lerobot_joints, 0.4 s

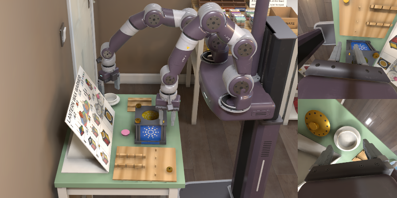R joints 3 57 12 68 0 43 -134, 565 -213 70, 0 0 -100, -74 -67 0, 92. L joints -2 2 35 119 1 24 -103, 332 177 161, 0 -1 -100, 97 -23 0, 37. Torso joints 752. Base. Camera 552 1551 1213, -9 -82 -56, -100 9 1
{"right_j1.pos": 2.6, "right_j2.pos": 56.8, "right_j3.pos": 11.7, "right_j4.pos": 68.2, "right_j5.pos": -0.3, "right_j6.pos": 43.2, "right_j7.pos": -134.3, "right_grip.pos": 98, "left_j1.pos": -2.1, "left_j2.pos": 2.1, "left_j3.pos": 35.4, "left_j4.pos": 118.8, "left_j5.pos": 1.2, "left_j6.pos": 23.8, "left_j7.pos": -102.6, "left_grip.pos": 39, "t1.pos": 751.8, "forward.pos": 0.0, "left.pos": 0.0, "turn_left.pos": 0.0}

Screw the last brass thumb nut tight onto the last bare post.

{"right_j1.pos": 2.6, "right_j2.pos": 56.8, "right_j3.pos": 11.7, "right_j4.pos": 68.2, "right_j5.pos": -0.3, "right_j6.pos": 43.2, "right_j7.pos": -134.3, "right_grip.pos": 98, "left_j1.pos": 8.3, "left_j2.pos": 3.2, "left_j3.pos": 35.0, "left_j4.pos": 117.7, "left_j5.pos": -0.1, "left_j6.pos": 24.7, "left_j7.pos": -82.6, "left_grip.pos": 39, "t1.pos": 751.9, "forward.pos": 0.0, "left.pos": 0.0, "turn_left.pos": 0.0}
